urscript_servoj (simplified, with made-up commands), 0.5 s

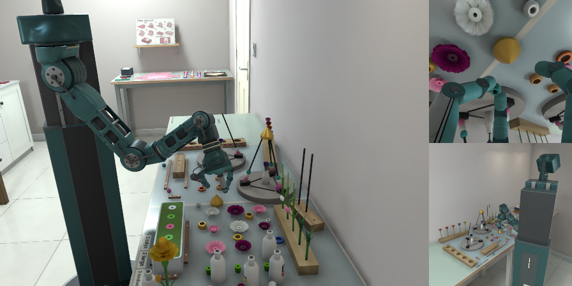R joints -63 30 95 -22 -104 -110, 301 443 70, -19 29 -94, -96 16 25, 45, tips 0 -16 154, 52 30 153, -14 8 154. Torso joints 626. Base. Camera 1226 69 620, -87 33 -36, 36 93 -3
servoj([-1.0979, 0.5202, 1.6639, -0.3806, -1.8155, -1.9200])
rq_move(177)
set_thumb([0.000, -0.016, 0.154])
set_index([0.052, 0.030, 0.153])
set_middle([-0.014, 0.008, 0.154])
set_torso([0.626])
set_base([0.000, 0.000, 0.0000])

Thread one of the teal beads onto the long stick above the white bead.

servoj([-1.2801, 0.4942, 1.6568, -0.2582, -1.9461, -1.1429])
rq_move(205)
set_thumb([0.000, -0.005, 0.149])
set_index([0.052, 0.029, 0.152])
set_middle([-0.003, 0.002, 0.147])
